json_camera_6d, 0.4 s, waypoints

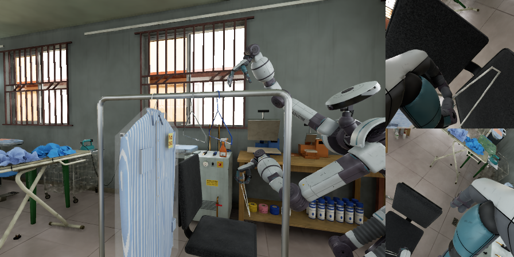R 346 -337 1432, 12 99 0, -96 12 26, 119, tips 21 -14 152, 30 130 154, 6 130 155. L 361 406 1428, -19 92 -34, 96 11 -24, 0, tips 24 -48 133, 28 -66 135, 9 -55 80. Camera 1247, 1 -100 -4
{"right": {"position": [0.346, -0.337, 1.432], "rotation": [-0.255, 0.036, -0.966, -0.959, 0.118, 0.257], "gripper": 0.119, "thumb": [0.021, -0.014, 0.152], "index": [0.030, 0.130, 0.154], "middle": [0.006, 0.130, 0.155]}, "left": {"position": [0.361, 0.406, 1.428], "rotation": [0.187, 0.371, 0.909, 0.963, 0.112, -0.244], "gripper": 0.000, "thumb": [0.024, -0.048, 0.133], "index": [0.028, -0.066, 0.135], "middle": [0.009, -0.055, 0.080]}}

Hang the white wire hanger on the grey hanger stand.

{"right": {"position": [0.346, -0.338, 1.431], "rotation": [-0.255, 0.037, -0.966, -0.959, 0.116, 0.257], "gripper": 0.119, "thumb": [0.021, -0.014, 0.152], "index": [0.030, 0.130, 0.154], "middle": [0.006, 0.130, 0.155]}, "left": {"position": [0.360, 0.396, 1.427], "rotation": [0.186, 0.373, 0.909, 0.963, 0.116, -0.244], "gripper": 0.000, "thumb": [0.025, -0.054, 0.130], "index": [0.029, -0.060, 0.132], "middle": [0.009, -0.055, 0.080]}}
